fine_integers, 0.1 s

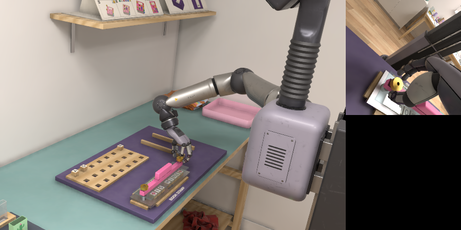R 427 -241 87, 1 1 -100, -99 14 -1, 32, tips 12 17 104, 20 62 105, 5 62 105, -8 34 55. Base. Camera -90 898 726, 41 -84 -36, -87 -48 11
42651,-24117,8738,-20572,23619,20,3232,1218,1701,10421,1999,6206,10537,526,6180,10471,-811,3380,5476,0,0,0

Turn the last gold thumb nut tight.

42733,-24105,8769,-27329,15427,-15,3246,1254,1759,10431,1998,6213,10534,525,6188,10467,-815,3378,5525,-12,-8,3
